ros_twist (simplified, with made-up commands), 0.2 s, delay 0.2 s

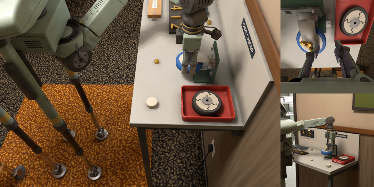R 658 -59 972, 1 0 -100, -4 -100 0, 46. Camera 579 -626 1549, -11 60 -79, 99 7 -8

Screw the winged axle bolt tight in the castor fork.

twist: {linear: {x: 0.032, y: 0.101, z: -0.002}, angular: {x: 0.02, y: 0.02, z: 0.23}}
gripper: {position: 0.046}
